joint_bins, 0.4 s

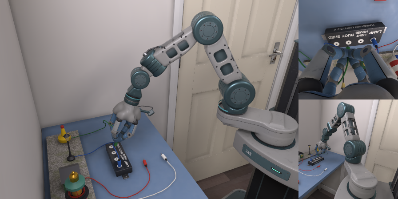R joints 60 -23 24 112 -11 24 -57, 538 -363 97, 37 -5 -93, 83 46 31, 1, tips 0 -8 155, 7 0 156, 0 12 157, -14 0 158. Torso joints 585. Camera 881 338 699, -50 -72 -48, -82 57 1

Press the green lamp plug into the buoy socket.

123 127 137 117 135 131 115 0 128 128 128 128 128 128 128 128 128 128 128 128 128
